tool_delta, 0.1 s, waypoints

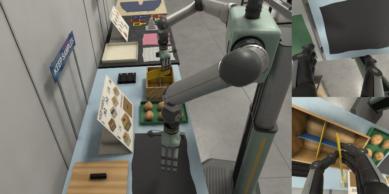R 83 870 1468, 3 99 -11, 42 -11 -90, 0, tips 0 -10 144, 23 5 146, 0 6 146, -23 6 146. L 63 823 676, 0 100 0, 20 0 98, 126, tips 0 76 145, 23 -74 147, 0 -74 147, -23 -74 147. Base. Camera 1052, -3 60 80, 100 5 0

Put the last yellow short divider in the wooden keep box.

R501499500500501499500t500526484i500485492m500486493r500485492 L500502499500500500500 B501517486
